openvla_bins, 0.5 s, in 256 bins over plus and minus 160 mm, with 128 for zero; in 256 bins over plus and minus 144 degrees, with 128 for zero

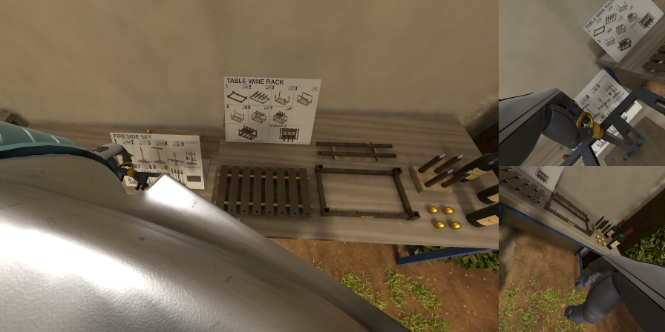R 399 548 473, 0 52 85, 55 -71 44, 50, tips 15 14 125, 21 80 125, 4 79 125. L -432 3 713, 0 52 85, -14 84 -52, 8, tips 18 -36 123, 21 -59 125, 4 -60 125. Base. Head 33 59. Camera 1619, 0 -52 -85

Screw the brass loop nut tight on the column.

128 128 128 128 128 128 134 128 128 128 128 128 128 128 128 128 127 127 129 128 139 146 31 128 128 128 129 127 129 128 128 128 128 128 128 128 128
